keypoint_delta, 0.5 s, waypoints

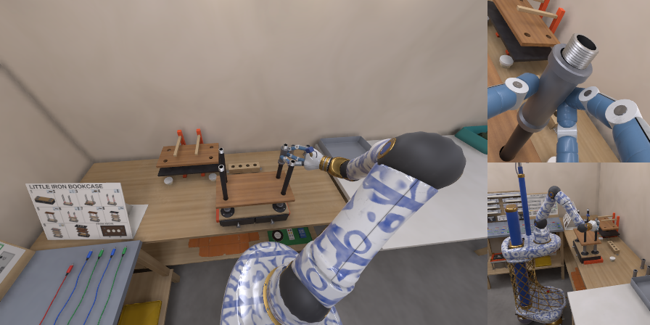R 195 490 536, -74 24 63, 64 0 77, 15, tips 0 -36 146, 5 2 147, -5 1 147. Base. Head -6 46. Camera 1609, 0 72 70, 100 0 0

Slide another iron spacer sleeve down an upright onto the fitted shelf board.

R499596500497501495505502504t500515496i479490485m521489485 B500500500
